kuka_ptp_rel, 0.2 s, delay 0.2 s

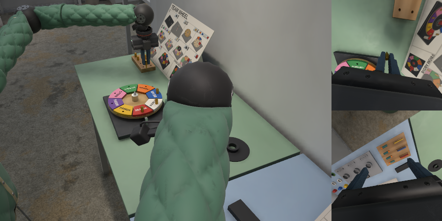R joints 119 59 -91 119 -65 103 -110, 598 -266 286, 0 0 -100, 11 99 0, 110. L joints 123 76 -117 103 98 -93 -62, 687 582 112, 1 0 -100, 100 4 1, 11. Torso joints 487. Base. Camera 474 -559 706, 21 77 -60, 97 -26 -1

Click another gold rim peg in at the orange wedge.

R: PTP_REL {A1 -0.03, A2 -0.03, A3 -0.02, A4 0.04, A5 -0.03, A6 -0.04, A7 0.05}
L: PTP_REL {A1 -0.43, A2 -1.08, A3 0.12, A4 3.50, A5 0.09, A6 1.29, A7 5.93}
L: GRIP(0.0)
